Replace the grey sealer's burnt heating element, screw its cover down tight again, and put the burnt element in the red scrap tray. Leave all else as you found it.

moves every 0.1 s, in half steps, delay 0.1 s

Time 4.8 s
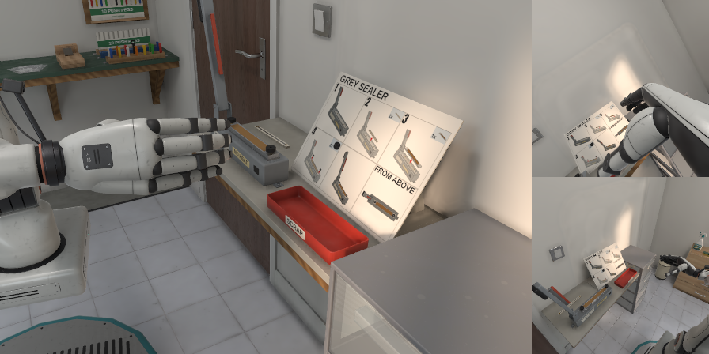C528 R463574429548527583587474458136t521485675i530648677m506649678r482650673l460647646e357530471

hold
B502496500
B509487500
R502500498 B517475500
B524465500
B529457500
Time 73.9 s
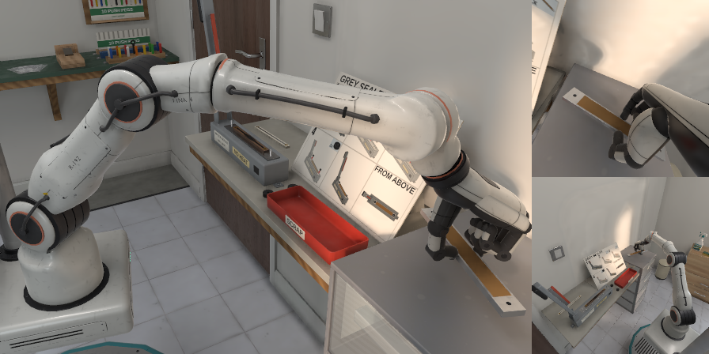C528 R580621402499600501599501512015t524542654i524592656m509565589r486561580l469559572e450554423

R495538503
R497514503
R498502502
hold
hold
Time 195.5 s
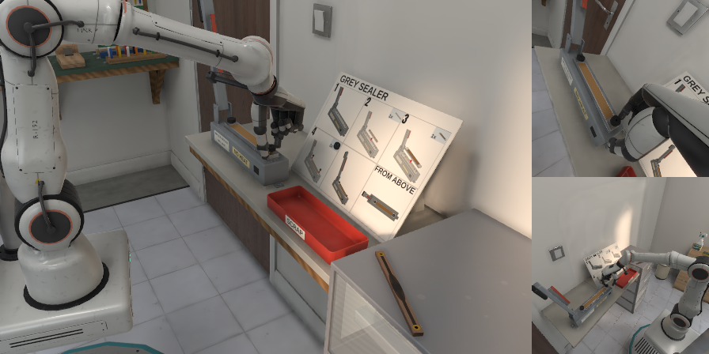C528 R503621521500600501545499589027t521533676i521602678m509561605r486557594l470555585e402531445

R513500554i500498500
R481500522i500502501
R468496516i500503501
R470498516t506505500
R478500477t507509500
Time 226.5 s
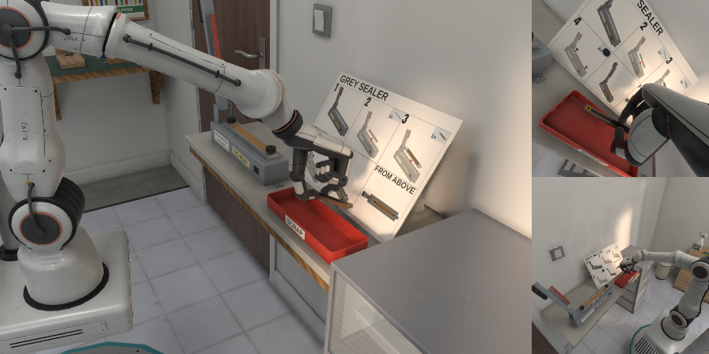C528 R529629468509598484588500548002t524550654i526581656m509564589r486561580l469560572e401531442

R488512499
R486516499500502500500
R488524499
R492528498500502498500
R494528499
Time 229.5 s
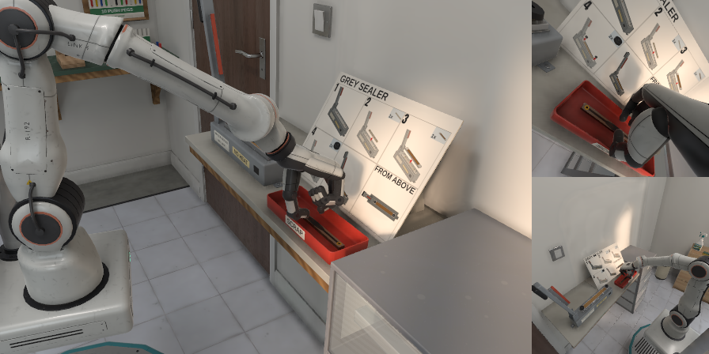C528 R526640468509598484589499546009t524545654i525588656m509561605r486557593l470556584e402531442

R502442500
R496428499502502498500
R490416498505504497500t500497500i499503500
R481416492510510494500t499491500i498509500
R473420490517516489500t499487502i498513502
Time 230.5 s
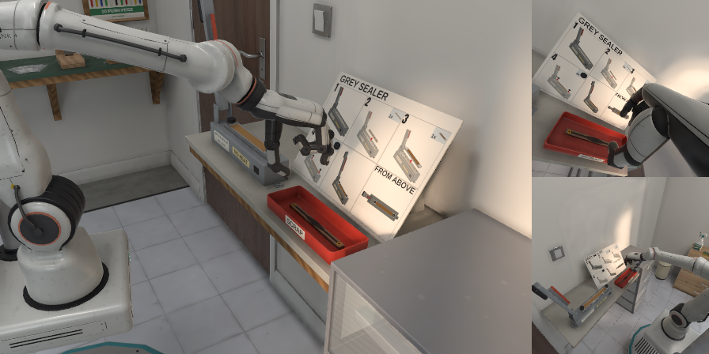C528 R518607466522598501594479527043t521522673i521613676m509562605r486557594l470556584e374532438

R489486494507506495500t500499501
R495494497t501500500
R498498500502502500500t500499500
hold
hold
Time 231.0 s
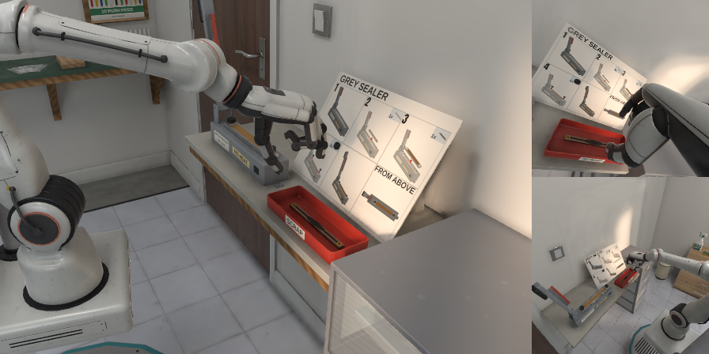C528 R515603465526596505594474520044t522522675i522613677m509562605r486557594l470556584e368534438

Rt500499500
hold
hold
hold
hold
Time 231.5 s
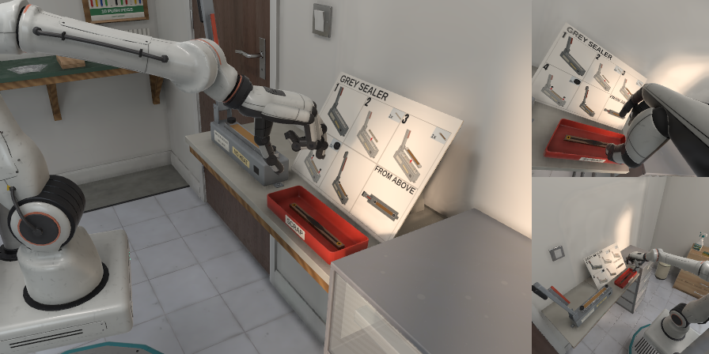C528 R515604465526597506595474520045t521520676i522613677m509562605r486557594l470556584e368534438

hold
hold
hold
hold
hold
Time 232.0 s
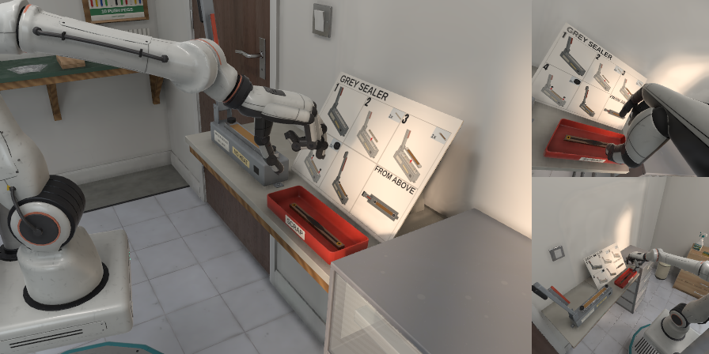C528 R515604465526597506595474520045t521520676i522613677m509562605r486557594l470556584e368534438

done
